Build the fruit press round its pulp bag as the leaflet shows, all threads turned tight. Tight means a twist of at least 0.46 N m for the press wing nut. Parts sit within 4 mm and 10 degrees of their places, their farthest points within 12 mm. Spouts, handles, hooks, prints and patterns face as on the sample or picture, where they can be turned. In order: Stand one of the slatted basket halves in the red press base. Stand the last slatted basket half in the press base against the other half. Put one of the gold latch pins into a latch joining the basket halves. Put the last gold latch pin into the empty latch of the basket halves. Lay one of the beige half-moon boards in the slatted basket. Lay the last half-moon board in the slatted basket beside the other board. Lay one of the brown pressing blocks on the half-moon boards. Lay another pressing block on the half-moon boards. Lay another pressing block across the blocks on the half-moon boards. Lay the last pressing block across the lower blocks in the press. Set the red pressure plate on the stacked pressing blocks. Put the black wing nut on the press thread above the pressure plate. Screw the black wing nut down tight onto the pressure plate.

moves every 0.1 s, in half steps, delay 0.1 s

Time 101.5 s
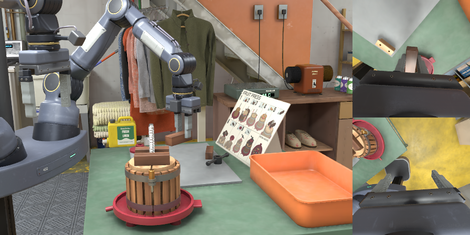C513 R432543462500600500466500406110e359469487 L505582560500600500580500440028e453485605

L486458443500462500500
L479468442500462500500
L472476441500462500500
L462484436500462500500
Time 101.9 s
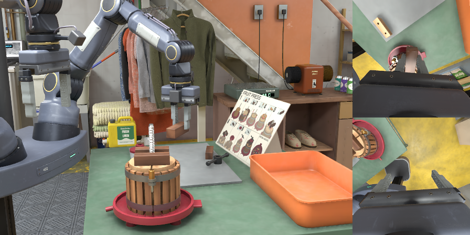C513 R432543462500600500466500406110e359469487 L502575549500600500592500462028e450483597

L456492433499464499500
L456502436499464499500
L458508443500464500500
L468512456500468500500
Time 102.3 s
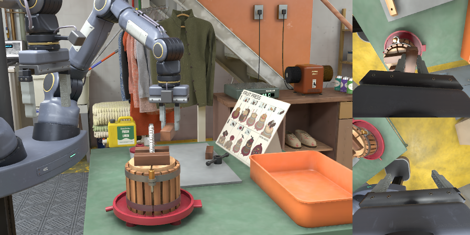C513 R432543462500600500466500406110e359469487 L492575533500600501600500492028e447482587

L477516472500474500500
L489510489
L494504497
hold
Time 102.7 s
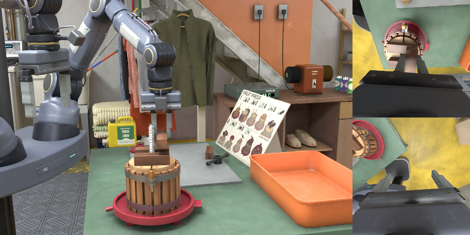C513 R432543462500600500466500406110e359469487 L489577529500600501600500504028e446483583

L500498503
L500498503500498500500
hold
hold
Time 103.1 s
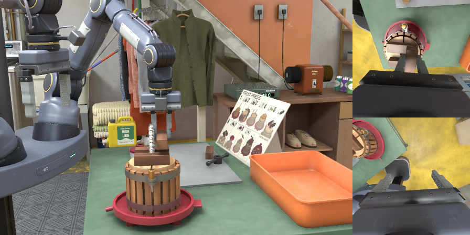C513 R432543462500600500466500406110e359469487 L489578529500600501600500505028e446483583

hold
hold
L499498504
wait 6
L499508501499502499500
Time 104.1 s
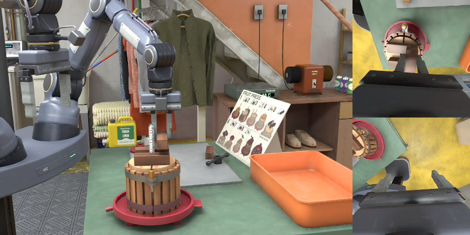C513 R432543462500600500466500406110e359469487 L489577529500600501600500505028e446483583

L499518501497502500500
L499518501
L499514501500500500512
L499508501
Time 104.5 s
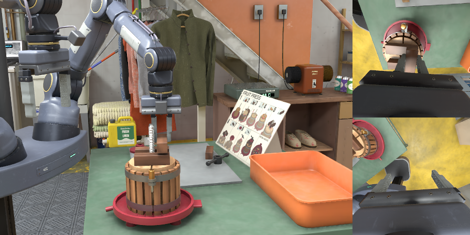C513 R432543462500600500466500406110e359469487 L489581529500600500600500504028e447484583

hold
hold
hold
hold
L499476501
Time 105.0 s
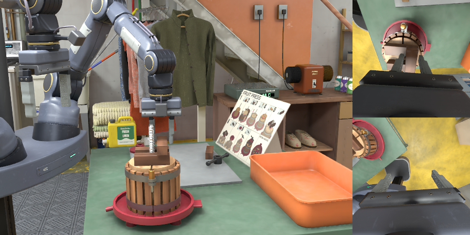C513 R432543462500600500466500406110e359469487 L489582529500600500600500504040e447484582

L500454506e494488520
L507454524
L518470547500502500500
L529494575500504500500
